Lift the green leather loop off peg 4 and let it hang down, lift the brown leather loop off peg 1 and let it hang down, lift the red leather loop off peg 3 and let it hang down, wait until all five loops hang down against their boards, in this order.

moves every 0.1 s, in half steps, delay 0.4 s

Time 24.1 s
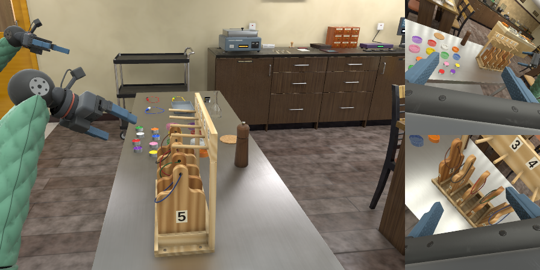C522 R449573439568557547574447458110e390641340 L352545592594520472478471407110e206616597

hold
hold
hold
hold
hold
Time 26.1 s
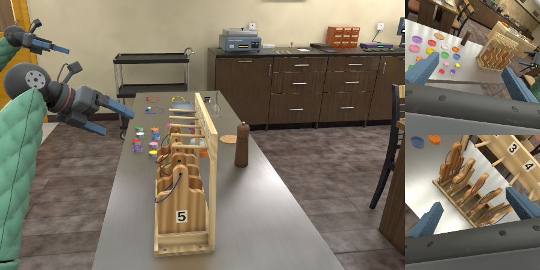C522 R448571439568557547574447458110e392639340 L352545592594520472478471407110e206616597

hold
hold
hold
hold
hold
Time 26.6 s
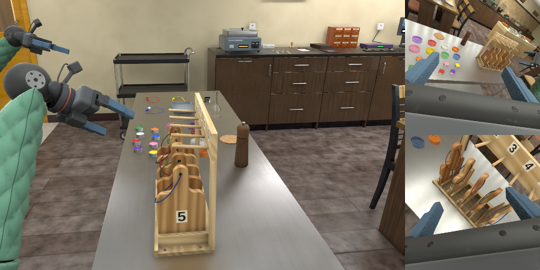C522 R448571439568557547574447458110e392639340 L352545592594520472478471407110e206616597

done
